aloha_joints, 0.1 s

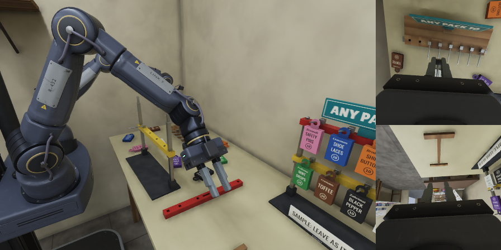R joints -15 31 -46 99 -58 43 105, 453 -521 228, 5 -70 -71, 100 6 1, 29. L joints -5 55 -4 57 -25 58 15, 674 206 165, 21 6 -98, 5 -100 -5, 13. Torso joints 511. Base. Camera 201 -821 559, 45 81 -38, 87 -49 -2
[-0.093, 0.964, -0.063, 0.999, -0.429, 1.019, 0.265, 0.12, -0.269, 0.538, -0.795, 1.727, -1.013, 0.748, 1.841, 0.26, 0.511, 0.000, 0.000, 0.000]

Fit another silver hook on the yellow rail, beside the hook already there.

[-0.195, 0.923, -0.069, 1.052, -0.447, 1.082, 0.373, 0.00, -0.270, 0.536, -0.795, 1.726, -1.013, 0.749, 1.839, 0.26, 0.510, 0.000, 0.000, 0.000]
